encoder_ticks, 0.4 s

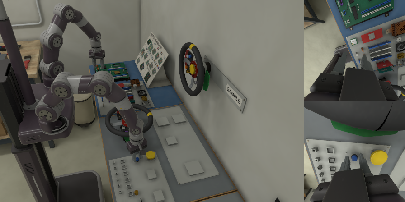R joints 19 36 36 85 1 23 -126, 435 -318 896, 1 0 -100, 96 27 1, 30. L joints 37 13 18 112 0 37 23, 334 392 1063, 1 0 -100, 87 -50 1, 46. Torso joints 785. Base. Camera 247 -1178 1951, 23 76 -61, 96 -28 2
2267,2454,2455,3015,2057,2311,617,30,2468,2197,2248,3326,2052,2463,2307,46,785,0,0,2048

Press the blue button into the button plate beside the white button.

2267,2460,2457,3012,2057,2306,617,30,2468,2197,2248,3326,2052,2463,2307,46,785,0,0,2048
